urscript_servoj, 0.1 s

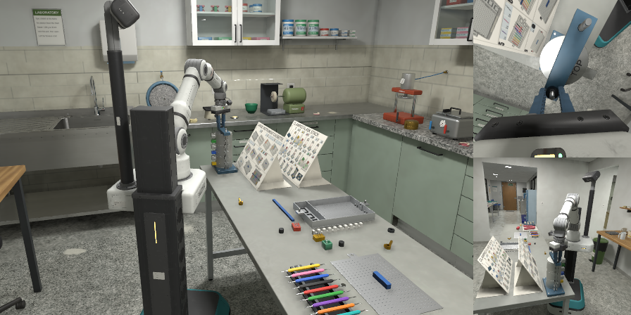R joints 9 42 72 0 65 121, 704 -105 254, 1 -1 -100, -77 64 -1, 25. Torso joints 558. Base. Camera -1371 -449 713, 95 11 -30, 12 -99 0
servoj([0.1588, 0.7408, 1.2605, -0.0080, 1.1301, 2.1085])
rq_move(197)
set_torso([0.558])
set_base([0.000, 0.000, 0.0000])

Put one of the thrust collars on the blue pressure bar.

rq_move(162)
set_base([0.000, 0.000, -0.0001])
